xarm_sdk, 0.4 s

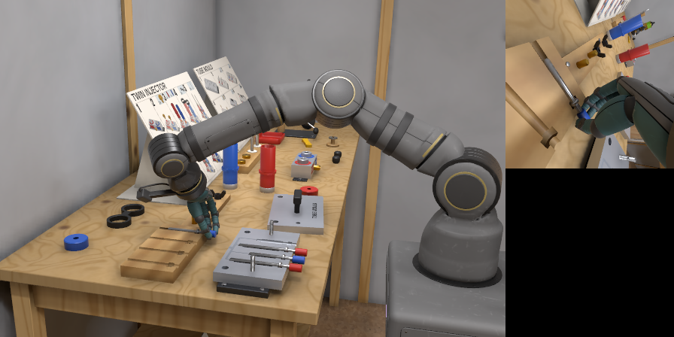R 528 -39 26, -29 1 -96, -1 -100 -1, 10, tips 13 28 104, 20 50 105, 6 51 105. Base. Camera 218 947 476, 21 -93 -29, -97 -23 2
arm.set_servo_cartesian([528.2, -39.0, 26.0, -179.5, 16.9, -0.2])
arm.set_gripper_position(102)
arm.move_thumb(12.9, 28.4, 104.2)
arm.move_index(19.7, 50.5, 105.1)
arm.move_middle(5.6, 50.8, 104.8)
base.move(0.0, 0.0, 0.0)

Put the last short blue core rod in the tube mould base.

arm.set_servo_cartesian([526.8, -38.7, 38.7, -179.5, 16.9, -0.2])
arm.set_gripper_position(0)
arm.move_thumb(13.6, 39.4, 101.1)
arm.move_index(18.7, 45.4, 103.1)
arm.move_middle(5.5, 46.8, 102.8)
base.move(0.1, 0.1, 0.0)
